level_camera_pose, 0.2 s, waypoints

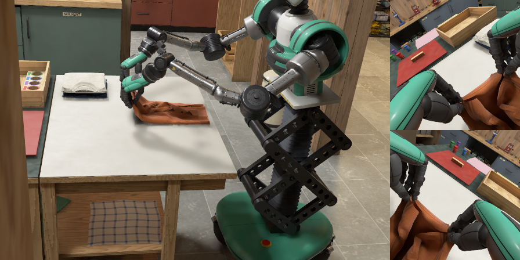R -178 766 1809, 4 98 -21, -92 -4 -38, 0, tips 15 40 125, 21 51 126, 4 51 125, -13 47 121, -27 49 109. L -162 765 1682, -4 97 22, 100 4 -3, 0, tips 16 -37 125, 22 -50 126, 5 -50 125, -12 -47 122, -28 -49 109. Base. Camera 855, 4 46 89, 100 -9 0
R455691702504598479408496462000t500500500i500500500m500500500r500500500l500500500 L460691671496597522600504497000t500500500i500500500m500500500r500500500l500500500 B500500500

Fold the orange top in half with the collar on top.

R460687703503598478408494462000t505534483i499480491m501491495 L464687672495597522600506497000t504466483i497521490m500509495
